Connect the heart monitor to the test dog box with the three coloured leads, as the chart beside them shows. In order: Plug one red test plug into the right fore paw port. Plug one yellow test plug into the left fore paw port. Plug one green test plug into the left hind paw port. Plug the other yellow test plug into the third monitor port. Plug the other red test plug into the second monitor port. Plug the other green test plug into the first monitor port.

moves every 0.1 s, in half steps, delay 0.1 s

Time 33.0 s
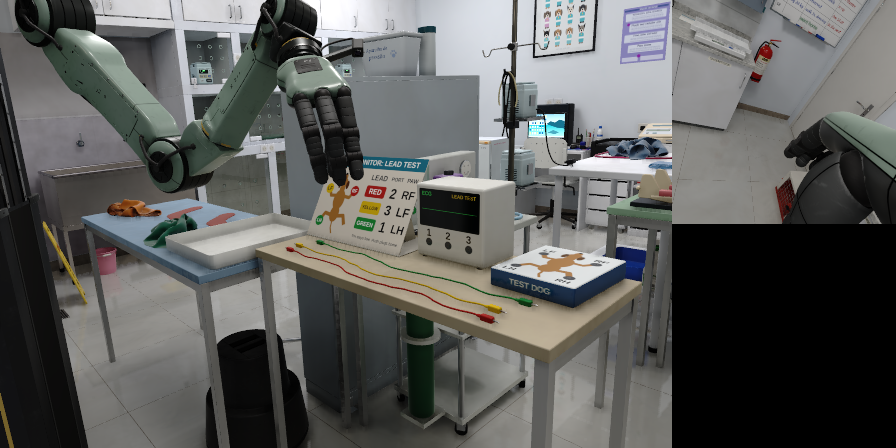C514 R498521411512599491515489402115t519487648i527625649m505626650r484626645e423523476

hold
B500500498
B500500491
B500500481
B500500472
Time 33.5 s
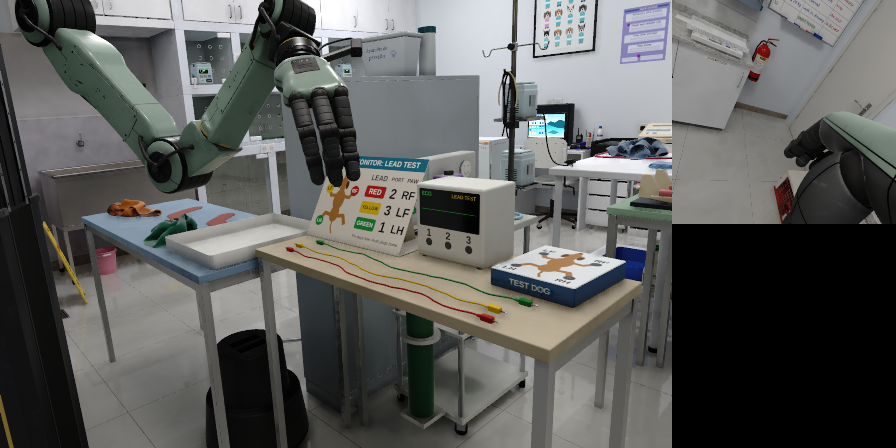C514 R496521408512599491513489402115t519487648i527625649m505626650r484626645e422523475

R497500496 B500500465
B500500458
B500500451
B500500445
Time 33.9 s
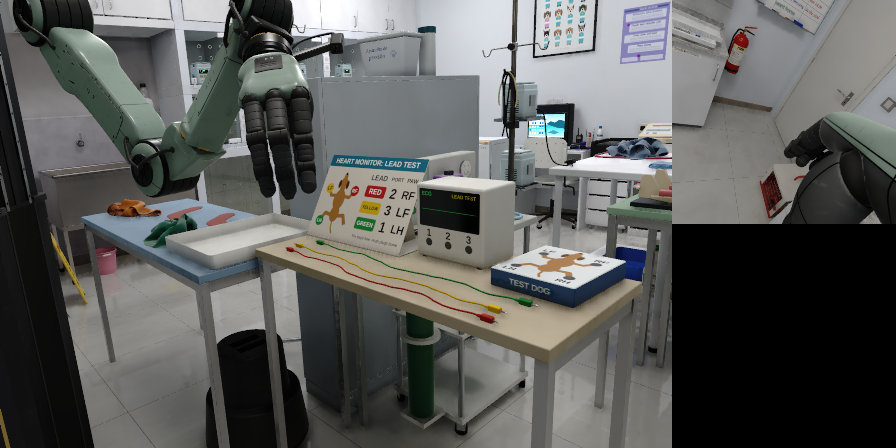C514 R484521390511599490502489401115t519487648i527625649m505626650r484626645e419523466

B500500441
R498500498 B500500438
B500500436
B500500435
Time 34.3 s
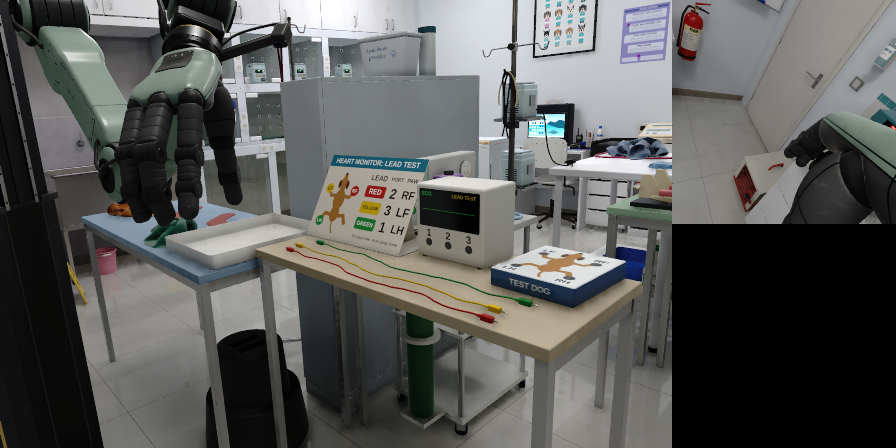C514 R460521366509599488484489402115t519487648i527625649m505626650r484626645e411523453

B500500436
B500500438
B500500441
B500500445
